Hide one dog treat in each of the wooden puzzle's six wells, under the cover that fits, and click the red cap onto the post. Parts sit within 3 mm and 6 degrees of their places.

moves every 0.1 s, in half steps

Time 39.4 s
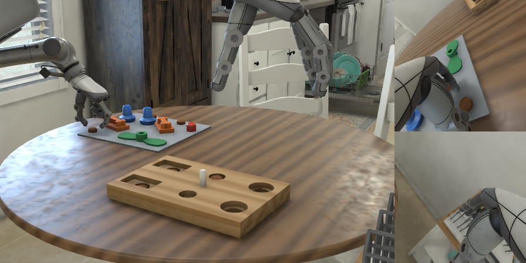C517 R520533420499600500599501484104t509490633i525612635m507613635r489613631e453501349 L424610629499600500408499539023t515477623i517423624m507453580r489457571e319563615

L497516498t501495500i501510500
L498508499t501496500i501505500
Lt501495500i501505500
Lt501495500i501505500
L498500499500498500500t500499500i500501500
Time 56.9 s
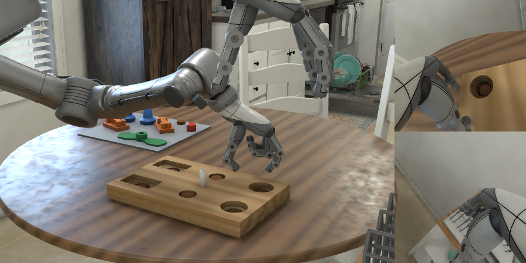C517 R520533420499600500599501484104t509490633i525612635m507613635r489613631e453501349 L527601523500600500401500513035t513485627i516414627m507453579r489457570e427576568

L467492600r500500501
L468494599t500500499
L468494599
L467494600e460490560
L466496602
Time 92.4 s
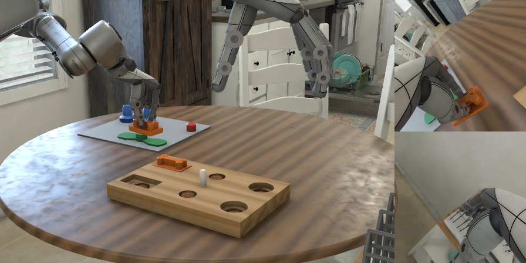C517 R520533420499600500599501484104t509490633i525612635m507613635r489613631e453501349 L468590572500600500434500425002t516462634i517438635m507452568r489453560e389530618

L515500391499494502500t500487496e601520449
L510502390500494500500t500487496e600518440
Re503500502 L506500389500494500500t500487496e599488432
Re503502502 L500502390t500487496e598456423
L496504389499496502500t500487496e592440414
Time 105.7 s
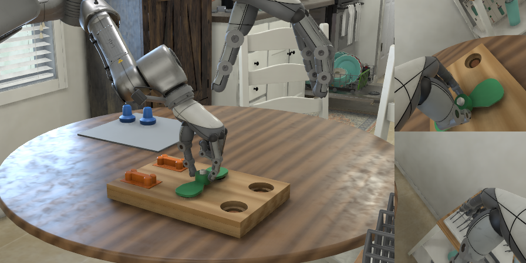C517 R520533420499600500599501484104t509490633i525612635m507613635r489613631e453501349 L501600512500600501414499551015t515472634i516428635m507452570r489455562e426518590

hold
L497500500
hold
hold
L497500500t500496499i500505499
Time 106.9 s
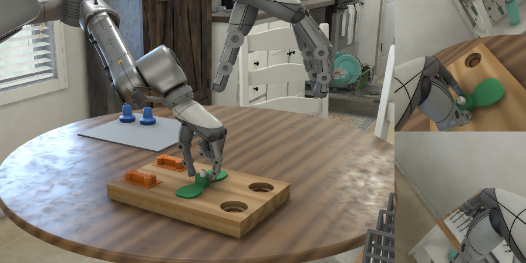C517 R520533420499600500599501484104t509490633i525612635m507613635r489613631e453501349 L501599513500600501414500552020t514475634i516424635m507452570r489455562e426518590

L484462535m500501506r500501505e477458518
L474466561500498500500m500500507r500501506
L467474580499496502500m500500506r500501505
L463482592499496502500m500500504r500501504
L462486597500496500500r500500502
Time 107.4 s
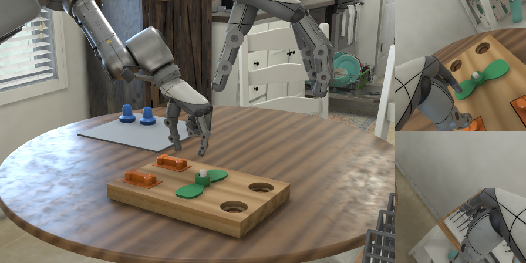C517 R520533420499600500599501484104t509490633i525612635m507613635r489613631e453501349 L493592532500600500413500549026t514478634i516420636m507453579r489457571e413509601

L462488597500496500500r500500501e436476542
L461492598500496500500e435472536
L461494598499494502500
L461494598500494503500
L461494598502496501500
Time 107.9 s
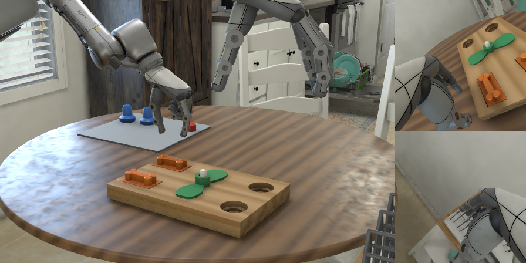C517 R520533420499600500599501484104t509490633i525612635m507613635r489613631e453501349 L484590556500600500411500545026t514478634i516420636m507453580r489457571e394503612

L461496596502496501500
L461498596502496501500
L462498597500496500500e446478512
L462498597500496500500
L462498597502496501500
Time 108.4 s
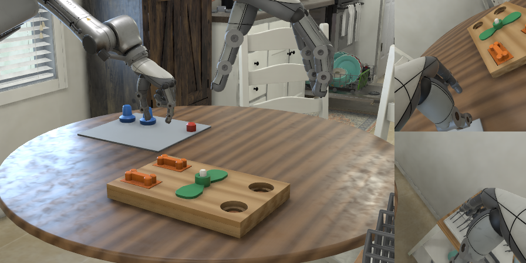C517 R520533420499600500599501484104t509490633i525612635m507613635r489613631e453501349 L473590585501600500409501542026t514478634i516420636m507453580r489457571e376498617

L462500597502494501500
L462498597
L461500596500496503500
L462500597500496503500e464512508
L462500597502496501500e470512507
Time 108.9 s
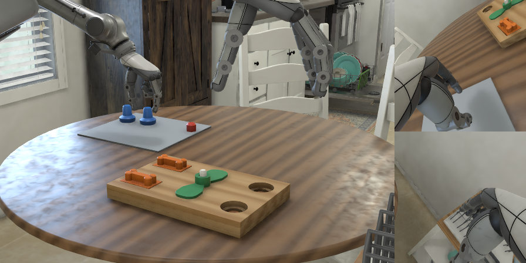C517 R520533420499600500599501484104t509490633i525612635m507613635r489613631e453501349 L462590612500600500407500538026t514478634i516420636m507453580r489457571e362501620

L462500597502496501500e472514507
L462500597502496501500e478516506
L463502595500496500500e484518505
L462502597500494500500e489516504
L462504597502494501500
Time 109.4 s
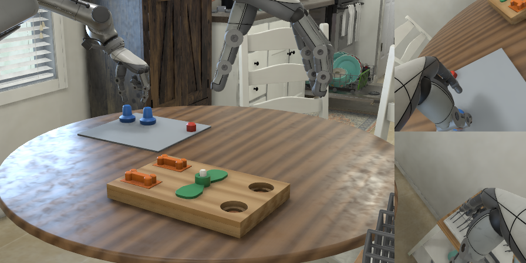C517 R520533420499600500599501484104t509490633i525612635m507613635r489613631e453501349 L452591639500600499406500534026t514478634i516420636m507453580r489457571e355505622

L463506592502496501500
L467508580502496501500
L473510565502496501500
L483514542502496501500
L490516520
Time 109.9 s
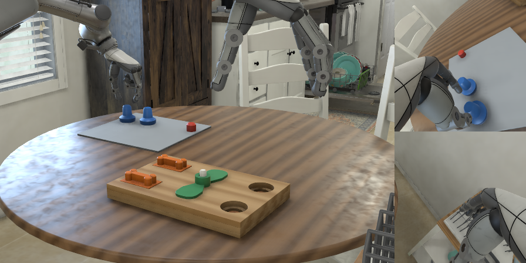C517 R520533420499600500599500484104t509490633i525612635m507613635r489613631e453501349 L446594656499600500405500531026t514478634i516420636m507453580r489457571e355510623

L495508506
hold
hold
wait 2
L500498497
L501498496
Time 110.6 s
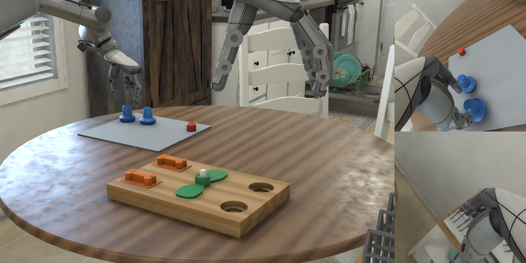C517 R520533420499600500599501484104t509490633i525612635m507613635r489613631e453501349 L445595657499600500405499530026t514478634i516420636m507453580r489457571e356511623

hold
hold
hold
L498512499t501497500i500504500
L498526499t501495500i500505500
L498530499i500505500e517510500
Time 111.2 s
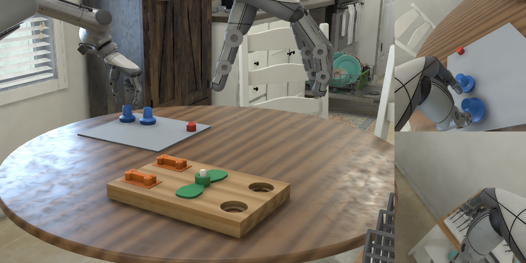C517 R520533420499600500599500484104t509490633i525612635m507613635r489613631e453501349 L445598657499600500405499530022t514476634i516423636m507453580r489457571e356512623

L498524499t501496500i500506500
L500514497t501497500i500506500
L498508496t501497500i500506500
Lt500497500i500506500
Lt500497500i500506500
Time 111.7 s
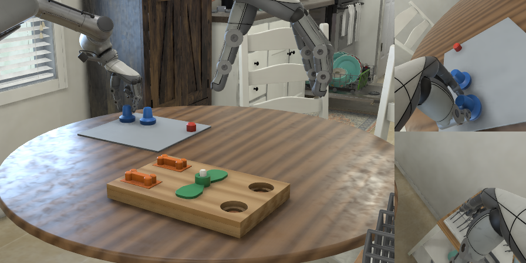C517 R520533420499600500599500484104t509490633i525612635m507613635r489613631e453501349 L445603656499600500405499530013t515471634i516430636m507453580r489457571e358513623

Li500504499
Lt500492498i501508497m500500498r500500498
Lt501486496i502513495m500500496r500500497
Lt501485496i502513496r500500497
L498494499t501485496i502514496m500500497r500500497
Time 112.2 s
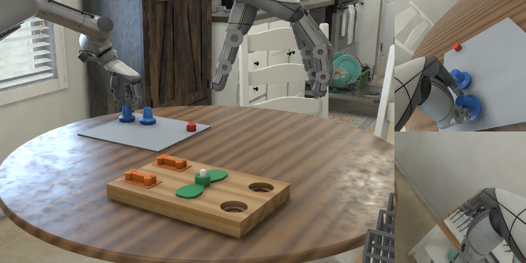C517 R520533420499600500599501484104t509490633i525612635m507613635r489613631e453501349 L445603656499600500405499530011t515470634i516432635m507453576r489457568e358513623

L500478497t501485496m500500497r500500497
L503460492t501486497m500500497r500500497
L511444476t501486497m500500497r500499497
L522436457t501486496m500500497r500499497
L535438436t501486496m500500497r500499497
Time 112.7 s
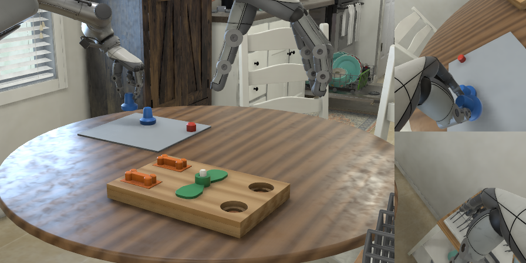C517 R520533420499600500599500484104t509490633i525612635m507613635r489613631e453501349 L449590650499600500405499530011t515470634i516432635m507453571r489456563e355508622

L545450416t501486496m500500497e509468492
L550462407t501486496m500499497r500499498e519470492
L552468404498500499500t501486496e526474492
L553476403t501486496r500498499
L553482403t501486496
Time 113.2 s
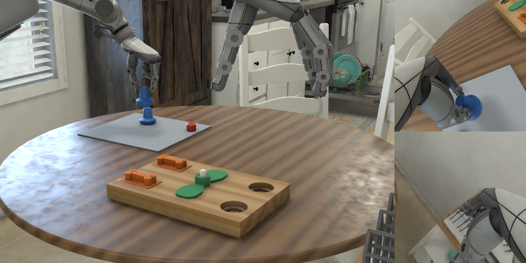C517 R520533420499600500599501484104t509490633i525612635m507613635r489613631e453500349 L464582625499600500405499530012t515470634i516432635m507452568r489454560e359501620

L553486403t501486496
L553488403t500486496e554478485
L553490403t500486496e562474481
L555490401t500486496
L553494403t500486496
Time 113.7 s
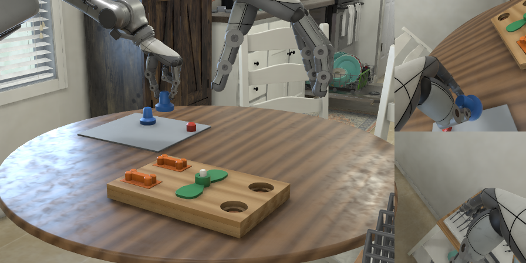C517 R520533420499600500599501484104t509490633i525612635m507613635r489613631e453500349 L479579598499600500405499530012t515470634i516432635m507452568r489453560e374495616

L552496404t500486496
L553496403t500486496e573488470
L552498401t500486496e576490465
L553498403t500486496e576498465
L555498404t500486497e575504464
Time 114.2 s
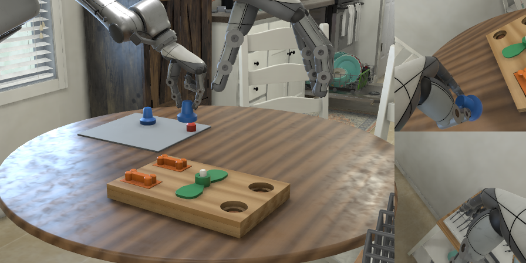C517 R520533420499600500599501484104t509490633i525612635m507613635r489613631e453501349 L495579572499600500405499530012t515470634i516432635m507452568r489453560e393492608

L552500404t500486497e577512461
L552502404t500486496e575514457
L554502405t500486496e575512451
L552502404t500486496e575516447
L552504404t500486496e573518443
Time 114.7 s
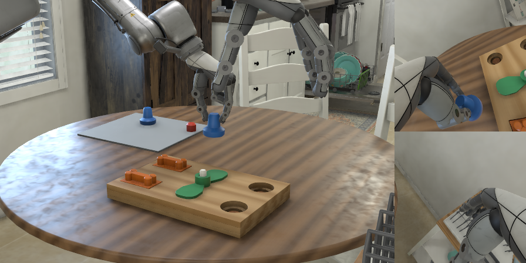C517 R520533420499600500599501484104t509490633i525612635m507613635r489613631e453501349 L509580548499600500405499530012t515470634i516432635m507452568r489453560e413494595

L554506405t500486496e573522437
L554508405t500486496e570522430
L553510407t500486496e567522425
L553514407t500486496
L550518410t500486496
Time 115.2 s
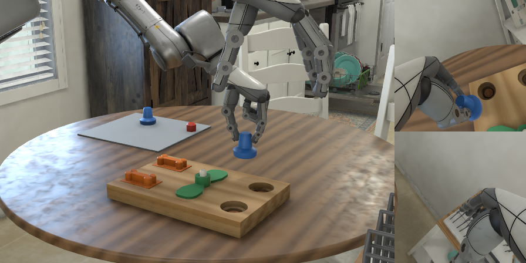C517 R520533419499600500599501484104t509490633i525612635m507613635r489613631e453501349 L524583522499600500405499530012t515470634i516432636m507452568r489453560e431499576

L542526424t500486496
L532532444t500486496
L518530469t500486496
L506526489t500486496e513524482
L499514502t500486496
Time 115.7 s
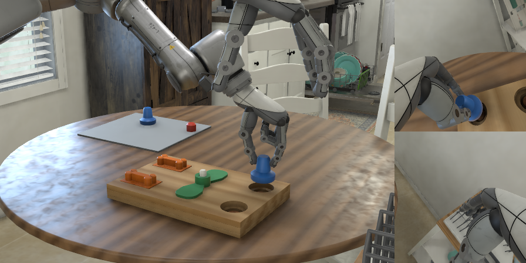C517 R520533420499600500599501484104t509490633i525612635m507613635r489613631e453500349 L532592508499600500405499530012t515470634i516432636m507452568r489453560e440507564

Lt500486496
L496498502t500486496
Lt500486496
L497500500t500486496
L496506502t500486496
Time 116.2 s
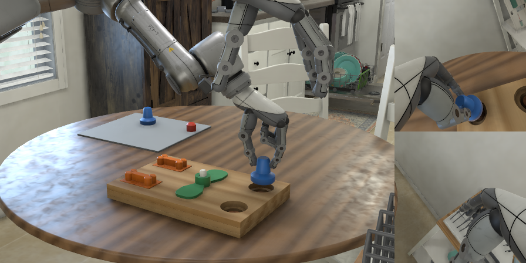C517 R520533419499600500599501484104t509490633i525612635m507613635r489613631e453500349 L532592508500600500405500530012t515470634i516432636m507452568r489453560e440508564

L493514502t500486496
L493520502t500486496
L496522502t500486496
L497520500t499486496
L497514500t499486496
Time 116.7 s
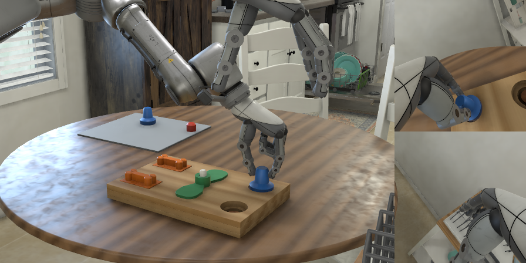C517 R520533420499600500599501484104t509490633i525612635m507613635r489613631e453500349 L531598508499600500405499530012t515470634i516432635m507452568r489453560e441512565

L496506502t499486496
Lt499486496
Lt499486496
L497498500t499486496
Lt499486496
Lt499486496
L496498502t499486496
L495498504t499486496
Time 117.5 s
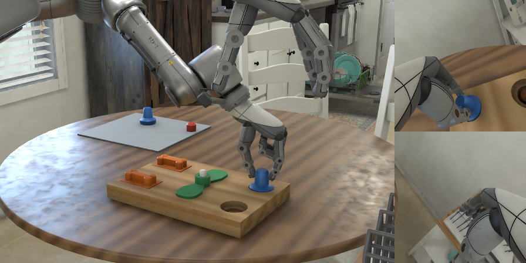C517 R520533420499600500599501484104t509490633i525612635m507613635r489613631e453500349 L531599508500600500405500530012t515470634i516432636m507452568r489453560e441513565

Lt499486496
Lt499486496
Lt499486496i503515495
Lt499486496
Lt499493498i501508498
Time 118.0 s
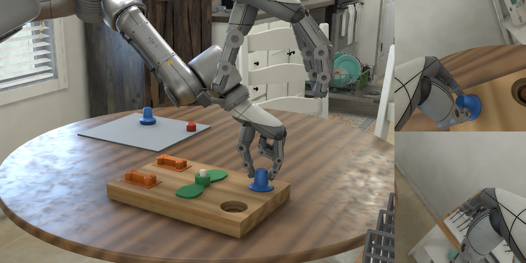C517 R520533420499600500599501484104t509490633i525612635m507613635r489613631e453500349 L531599509500600500405500530012t515470634i517432635m507452568r489453560e440513565

L497500500t500499500i499500500
Lt500501500i499499500
Li500499500
Li500499500
Lt500501500i500499500
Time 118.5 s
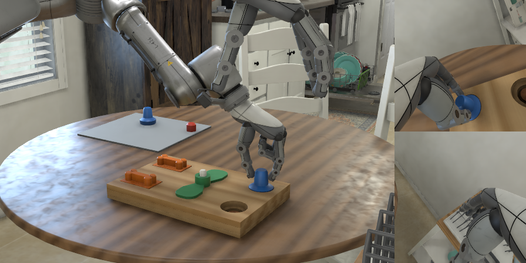C517 R520533420499600500599501484104t509490633i525612635m507613635r489613631e453500349 L531599509500600500405500530015t515472634i516430636m507452568r489453560e441513565

L495490504t500504500i500495500m500500501
L494474508t499509500i500490500m500500502r500502505
L486466525t499507500m500502508e486470515
L473472550t500503500m500502508r500501506
L462476574m500501508r500501506
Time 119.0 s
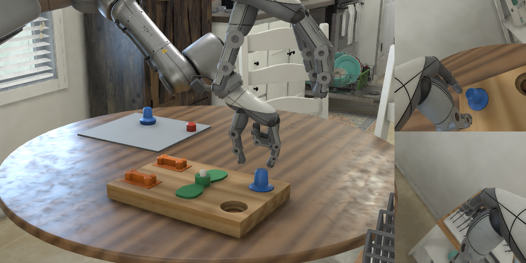C517 R520533419499600500599501484104t509490633i525612635m507613635r489613631e453501349 L528593516500600500405500530026t514480634i516420636m507454576r489455566e437508570

L454484588t500499500r500501505
L452488594m499499503e453480565
L452492594r500501502e450476560
L452492594
L451494596
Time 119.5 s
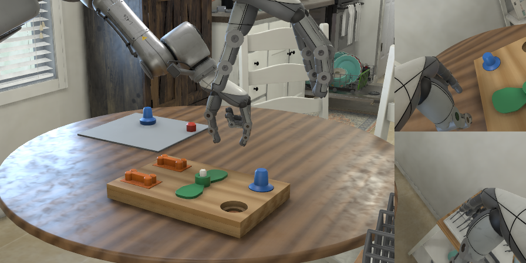C517 R520533419499600500599501484104t509490633i525612635m507613635r489613631e453500349 L515590541500600500405500530026t514479634i516419636m506453580r489457571e423503589

L449496597
L451498596e446484545
L452498594e448480536
L452498594e448482533
L451498595e447480530
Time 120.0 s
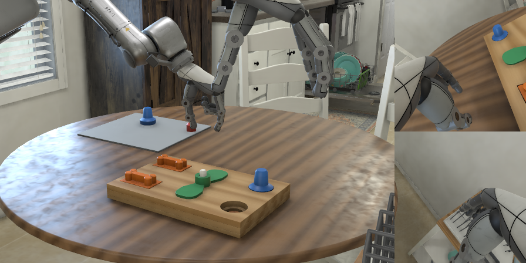C517 R520533420499600500599501484104t509490633i525612635m507613635r489613631e453501349 L502590567500600500405500530026t514479634i516419636m506453580r489457571e406499603

L452496594
L452498594
L452500594
L452500594
L452500594e451510525
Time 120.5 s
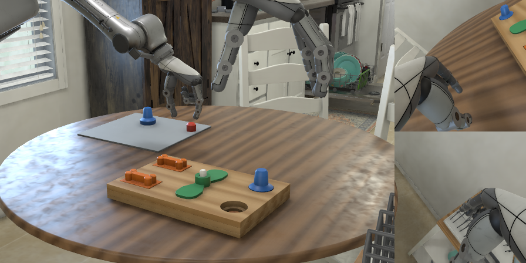C517 R520533420499600500599501484104t509490633i525612635m507613635r489613631e453501349 L490590593500600499405500530026t514479634i516419636m506453580r489457571e391496611

L452500594e451516525
L453498592
L452500594
L453502595
L453502595
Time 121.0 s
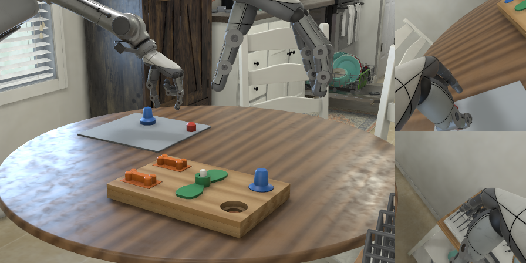C517 R520533420499600500599501484104t509490633i525612635m507613635r489613631e453501349 L478590617500600500405500530026t514479634i516419636m506453580r489457571e375503618

L453502592e470522513
L453504592
L453504592
L455508586
L462510574
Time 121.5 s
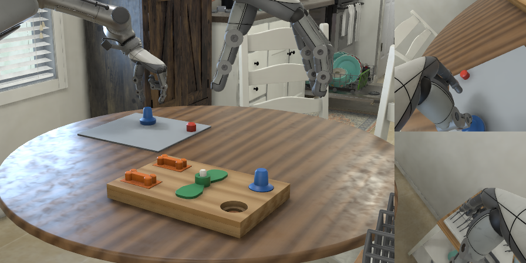C517 R520533420499600500599501484104t509490633i525612635m507613635r489613631e453500349 L465592644500600500405500530026t514479634i516419636m506453580r489457571e367510622

L473512552e504516501
L486514529
L493510512
L496506502
hold
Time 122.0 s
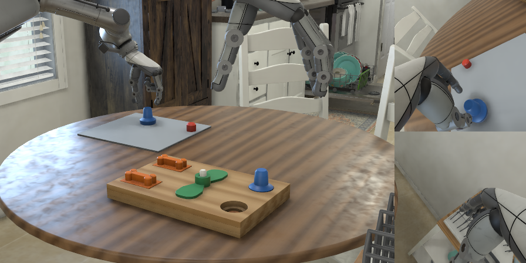C517 R520533420499600500599501484104t509490633i525612635m507613635r489613631e453501349 L462595650500600500405500530026t514479634i516419636m506453580r489457571e367513622

L498498499
hold
L498506499t501497500i500505499
L498520499t501496500i500506499
L498528499t501496500i500505500
L498528499t501496500i500503500
